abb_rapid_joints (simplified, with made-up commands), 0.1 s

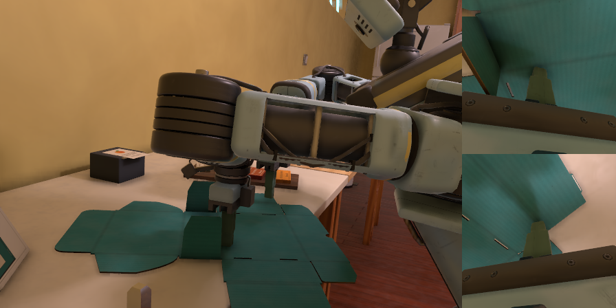R joints 139 49 -112 129 91 -76 84, 406 -200 810, 1 0 -100, -10 -99 0, 0. L joints 131 30 -105 119 -90 78 -94, 423 97 795, 0 1 -100, -3 -100 -1, 0. Torso joints 304. Base. Camera 198 850 1135, 28 -94 -21, -95 -30 6
T_ROB_R: MoveAbsJ [139.4,49.2,-111.9,129.3,91.4,-75.8,84.0], v10, fine, tool0;
T_ROB_R: g_MoveTo 0.0;
T_ROB_L: MoveAbsJ [131.0,30.2,-104.5,118.8,-89.6,77.9,-93.7], v10, fine, tool0;
T_ROB_L: g_MoveTo 0.0;
Set_torso [303.8];
Set_base [0.0,0.0,0.0];

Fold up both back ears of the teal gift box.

T_ROB_R: MoveAbsJ [136.9,49.2,-113.3,129.6,88.1,-74.5,84.8], v150, fine, tool0;
T_ROB_L: MoveAbsJ [130.6,30.1,-104.8,118.5,-89.8,77.5,-94.0], v30, fine, tool0;
T_ROB_L: g_MoveTo 0.5;
Set_base [-0.1,-0.1,0.0];
